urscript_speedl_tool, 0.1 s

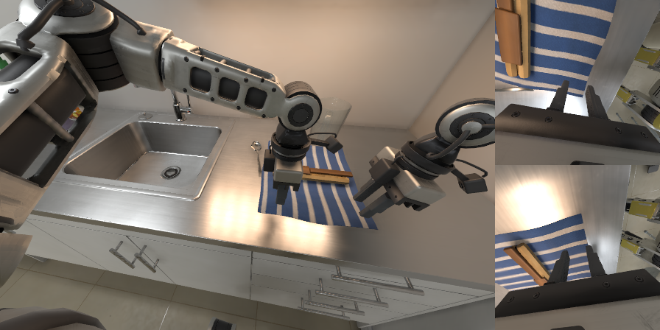R 259 307 220, -24 97 4, -16 0 -99, 32. L 79 308 254, 1 100 0, -16 0 -99, 33. Base. Camera 1277, 0 66 76, 100 0 0

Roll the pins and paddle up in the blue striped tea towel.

speedl(in_tool([0.004, -0.001, 0.013, 0.00, 0.00, 0.00]), a=5) # right
rq_move(181) # right
speedl(in_tool([0.001, 0.000, 0.014, 0.00, 0.00, 0.00]), a=5) # left
rq_move(179) # left
set_base([0.000, 0.000, 0.00])
